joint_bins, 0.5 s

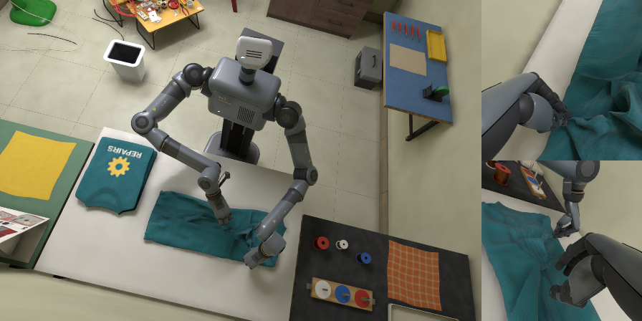R joints 69 38 -76 110 45 -51 47, 534 119 122, 6 8 -99, 64 76 11, 26, tips 17 25 123, 25 68 125, 6 68 124, -14 68 121. L joints 33 45 -23 85 56 -73 -6, 648 304 43, -14 8 -99, -87 47 16, 0, tips 14 -44 123, 24 -48 124, 6 -53 125, -13 -48 121. Torso joints 623. Base. Camera 781 128 1324, -40 -2 -92, -35 93 13

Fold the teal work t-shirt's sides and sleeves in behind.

128 128 128 128 128 128 128 70 128 128 128 128 128 128 128 128 128 128 128 128 134 123 123 124 129 127 123 0 128 128 128 128 128 128 128 128 128 128 128 128 128 128 128 128
